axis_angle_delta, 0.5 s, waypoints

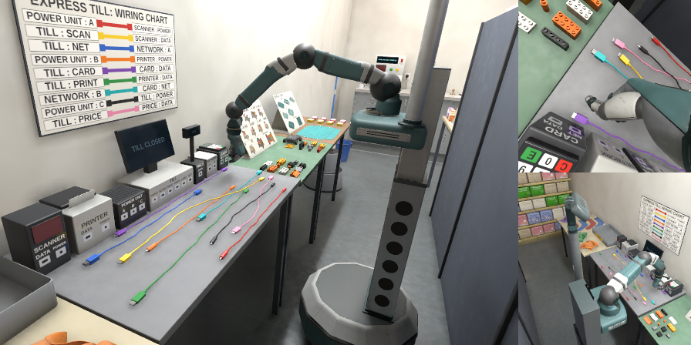R 658 177 866, 60 -8 -80, -79 11 -60, 0, tips 53 54 113, 21 54 126, 5 36 70. Base. Camera -40 1382 1343, 38 -85 -36, -90 -43 5

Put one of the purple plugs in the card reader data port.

position: 4.2 1.3 -3.1; rotation: -0.21 0.98 0.00 0.5; thumb: 0.0 0.0 0.0; index: 0.0 0.0 0.0; middle: 0.0 0.0 0.0
base: 0.0 0.0 0.0
